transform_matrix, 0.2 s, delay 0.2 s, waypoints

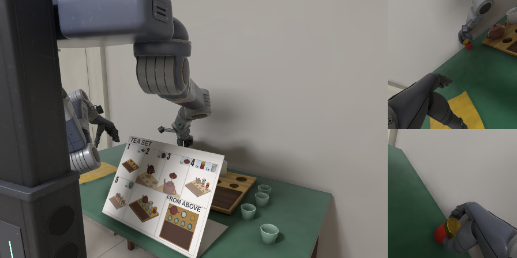R 717 52 55, 20 7 -98, 93 30 21, 42, tips 15 18 124, 24 75 125, 6 75 125, -10 40 66, -21 39 59. L 422 290 156, 0 0 -100, -98 17 0, 96, tips 15 12 123, 21 -106 124, 4 -106 125, -13 -107 122, -28 -104 102. Base. Camera -430 -507 470, 90 39 -22, 40 -92 0
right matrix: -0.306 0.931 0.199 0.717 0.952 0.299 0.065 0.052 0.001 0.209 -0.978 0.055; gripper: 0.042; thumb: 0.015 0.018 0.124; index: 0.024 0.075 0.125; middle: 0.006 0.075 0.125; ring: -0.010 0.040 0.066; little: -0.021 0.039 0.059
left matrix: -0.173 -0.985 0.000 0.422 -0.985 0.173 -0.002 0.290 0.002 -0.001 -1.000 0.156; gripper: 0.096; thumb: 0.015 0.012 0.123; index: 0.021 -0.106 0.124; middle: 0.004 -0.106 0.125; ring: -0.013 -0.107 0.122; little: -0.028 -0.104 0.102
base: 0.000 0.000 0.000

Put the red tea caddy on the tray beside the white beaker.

right matrix: -0.305 0.932 0.195 0.717 0.952 0.300 0.053 0.052 -0.009 0.202 -0.979 0.069; gripper: 0.025; thumb: 0.017 0.044 0.118; index: 0.023 0.061 0.123; middle: 0.006 0.061 0.122; ring: -0.010 0.040 0.060; little: -0.020 0.039 0.055
left matrix: -0.173 -0.985 0.003 0.422 -0.985 0.173 -0.002 0.290 0.002 -0.004 -1.000 0.156
